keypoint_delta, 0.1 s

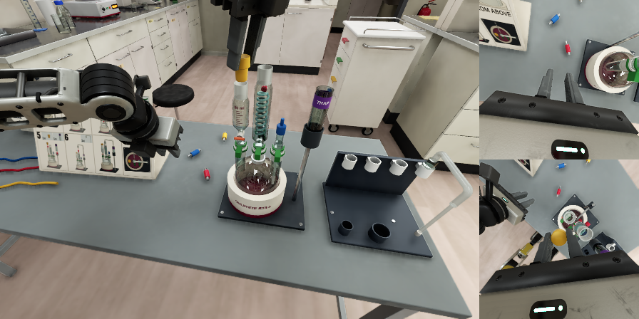R 3 110 370, -18 97 17, 68 0 73, 27. L -162 312 375, 8 88 47, 99 0 -17, 24. Base. Head 8 42. Camera 515, 0 67 74, 100 0 0

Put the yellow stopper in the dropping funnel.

R500503531518500522481500482 L500500500 B500500500 E499500
